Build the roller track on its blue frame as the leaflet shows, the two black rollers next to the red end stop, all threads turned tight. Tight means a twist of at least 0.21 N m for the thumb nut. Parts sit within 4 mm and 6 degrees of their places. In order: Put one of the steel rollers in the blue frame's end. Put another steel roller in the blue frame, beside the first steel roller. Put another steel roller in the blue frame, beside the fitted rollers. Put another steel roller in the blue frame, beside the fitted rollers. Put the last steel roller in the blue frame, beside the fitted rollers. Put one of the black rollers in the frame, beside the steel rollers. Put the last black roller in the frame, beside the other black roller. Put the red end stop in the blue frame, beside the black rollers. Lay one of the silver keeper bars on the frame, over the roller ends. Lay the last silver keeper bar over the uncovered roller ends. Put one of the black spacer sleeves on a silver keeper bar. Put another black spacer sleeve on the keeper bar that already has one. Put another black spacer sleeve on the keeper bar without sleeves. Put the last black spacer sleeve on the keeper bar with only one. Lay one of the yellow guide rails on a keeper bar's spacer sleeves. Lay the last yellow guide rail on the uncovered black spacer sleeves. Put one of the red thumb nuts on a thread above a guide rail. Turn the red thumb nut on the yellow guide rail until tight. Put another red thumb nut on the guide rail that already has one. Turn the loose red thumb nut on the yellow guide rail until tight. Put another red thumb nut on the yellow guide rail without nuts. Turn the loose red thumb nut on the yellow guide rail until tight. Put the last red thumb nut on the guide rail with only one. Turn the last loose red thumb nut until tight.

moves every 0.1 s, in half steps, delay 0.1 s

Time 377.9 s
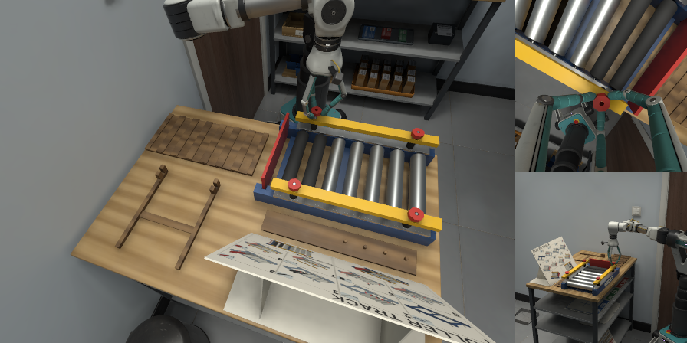C555 R534639397500600500405500531025t500483699i516510699m482510699e451582433

R502504504
hold
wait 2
R502498502500498500500
hold
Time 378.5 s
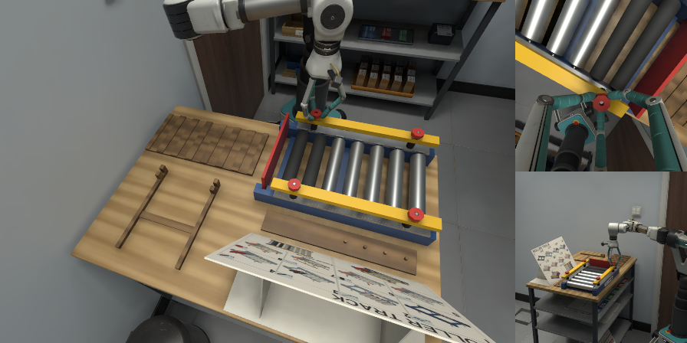C555 R534641397500600500405500531025t500483699i516510699m483510699e451582434

R502500502
hold
Rt499512497i485491495m519490493
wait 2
R502498502500506500500
R500500502500520500500
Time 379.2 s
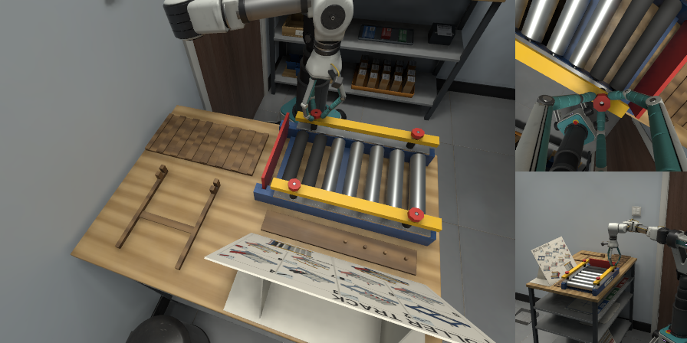C555 R534641397500600500405500530025t500483699i516510699m483510699e451582434

R500500502500560500500
R500500502500602500500
R500500502500634500500
R500500502500646500500e494502505
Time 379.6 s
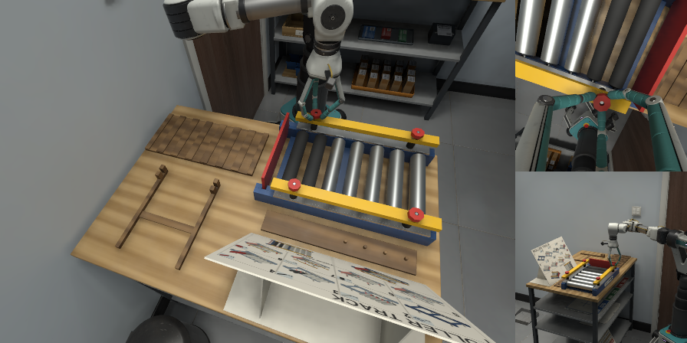C555 R534641397500600500417500556025t500483699i517509699m483511699e451582434

R500500502498650500500t499511497i484493495m517487493
R498500502500650500500
R500500504500650500500
R500500504500650500500e496502504
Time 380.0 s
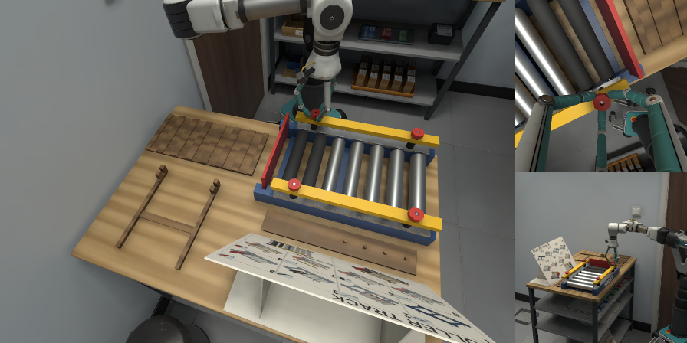C555 R533641397500600500489500599025t500483699i518509699m484511699e451582434

R500500504500650500500
R500500504500650500500t499512496i483494494m518487492
R500500504500650500500
R502500504500650500500t499512496i483495495m516487493
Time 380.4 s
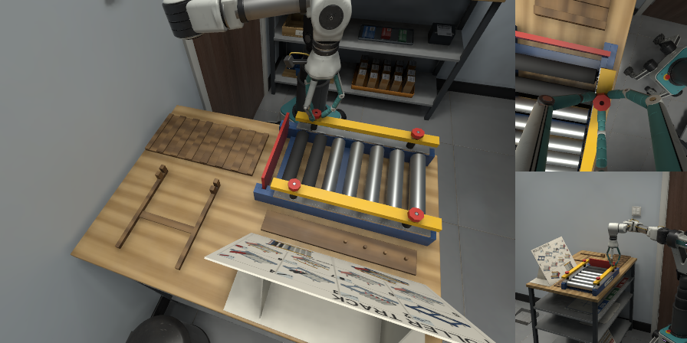C555 R533641397500600500570500572025t500483699i518509699m484510699e450582434

R502500504500650500500e498502502
R502500504500650500500
R502500504500650500500
R502500504500652500500
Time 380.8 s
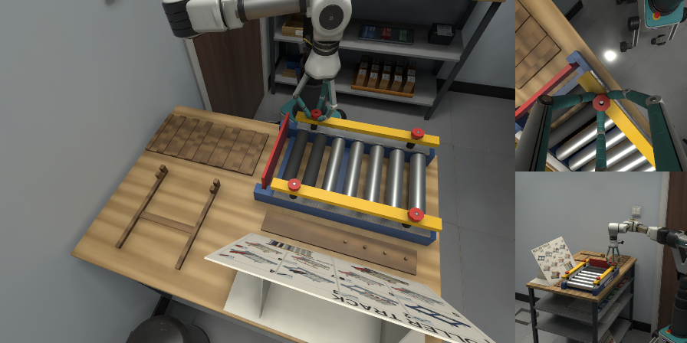C555 R533641397500600500600500492025t500482699i517509699m483509699e451582434

R502500502500652500500
R504500502500650500500e496502502
R504500502500650500500
R504500502498650500500
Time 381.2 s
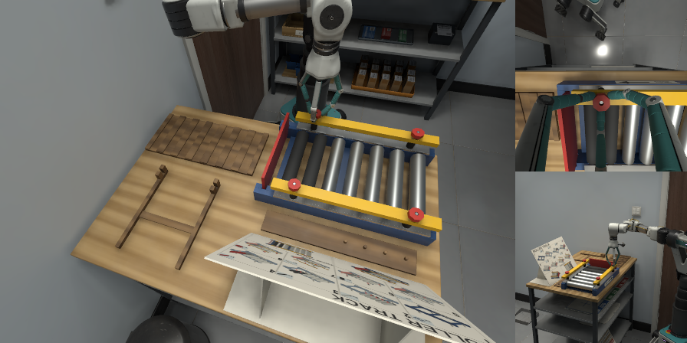C555 R533641397500600500557500418025t500482699i517510699m483509699e451581434

R502500502498650500500
R502498500498650500500e496504502
R502500500500650498500
R502500500500650498500
